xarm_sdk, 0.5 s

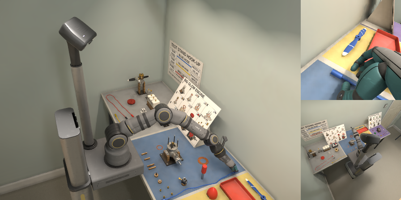R 640 -263 35, 46 2 -89, 4 -100 0, 15, tips 14 20 90, 14 59 91, 5 37 62. Base. Camera -167 -893 1108, 35 75 -57, 91 -41 2
arm.set_servo_cartesian([640.1, -263.2, 34.7, -180.0, -27.3, 2.5])
arm.set_gripper_position(161)
arm.move_thumb(13.7, 20.0, 90.4)
arm.move_index(14.1, 59.0, 91.5)
arm.move_middle(5.1, 36.8, 62.2)
base.move(0.0, 0.0, 0.0)

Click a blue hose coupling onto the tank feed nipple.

arm.set_servo_cartesian([659.0, -274.6, 14.8, -180.0, -27.4, 0.4])
arm.set_gripper_position(136)
arm.move_thumb(13.7, 21.0, 90.4)
arm.move_index(14.1, 58.0, 91.5)
base.move(0.0, -0.2, 0.0)
